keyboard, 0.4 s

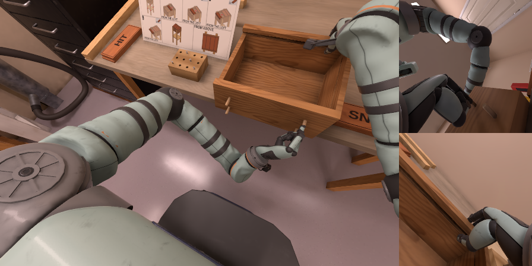R 312 362 390, 11 97 23, 44 -26 86, 13, tips 13 33 102, 19 59 107, -1 59 107. L 196 388 163, 65 -25 72, -25 82 51, 0, tips 18 -37 68, 14 -41 105, 5 -37 62. Base. Head 27 50. Camera 1179, -14 91 39, 99 15 0

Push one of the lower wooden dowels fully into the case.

R> a1 s3 x13 L> a22 f12 s43
